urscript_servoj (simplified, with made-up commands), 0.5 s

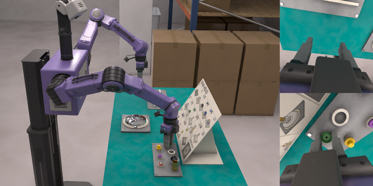R joints 118 19 31 79 -29 -63 83, 582 -202 28, 0 0 -100, -57 -82 0, 27. L joints 169 45 5 121 -33 -73 49, 418 326 157, 0 0 -100, 0 -100 0, 66. Torso joints 715. Base. Camera 473 -1591 937, -3 91 -42, 100 4 2
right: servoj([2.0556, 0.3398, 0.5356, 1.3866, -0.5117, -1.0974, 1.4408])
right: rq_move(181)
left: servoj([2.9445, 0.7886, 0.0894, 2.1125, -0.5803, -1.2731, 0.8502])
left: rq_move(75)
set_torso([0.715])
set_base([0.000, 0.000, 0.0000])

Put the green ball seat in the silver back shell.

right: servoj([2.2321, 0.3145, 0.6158, 1.6095, -0.5130, -1.1530, 1.4701])
right: rq_move(195)
left: servoj([2.9420, 0.7901, 0.0884, 2.1122, -0.5836, -1.2707, 0.8492])
set_torso([0.716])
set_base([0.000, 0.000, 0.0001])
